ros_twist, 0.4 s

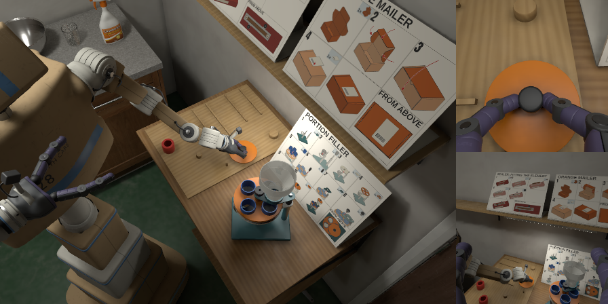R 284 -25 669, 18 98 -7, 98 -18 1, 126, tips 0 -74 146, 0 74 147. L 376 556 42, 32 55 -77, 87 -50 0, 20, tips 0 17 145, 0 -19 146. Base. Camera 734 -254 1289, -27 51 -82, 89 46 0

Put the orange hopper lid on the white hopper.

right_twist: {linear: {x: 0.000, y: 0.000, z: 0.000}, angular: {x: 0.00, y: 0.00, z: 0.00}}
right_gripper: {position: 0.126}
right_thumb: {thumb_x: 0.000, thumb_y: 0.000, thumb_z: 0.000}
right_index: {index_x: 0.000, index_y: 0.000, index_z: 0.000}
left_twist: {linear: {x: 0.008, y: -0.008, z: 0.117}, angular: {x: 0.00, y: 0.00, z: -0.04}}
left_gripper: {position: 0.005}
left_thumb: {thumb_x: 0.000, thumb_y: 0.000, thumb_z: 0.000}
left_index: {index_x: 0.000, index_y: 0.000, index_z: 0.000}
cmd_vel: {linear: {x: 0.000, y: 0.000}, angular: {z: 0.000}}
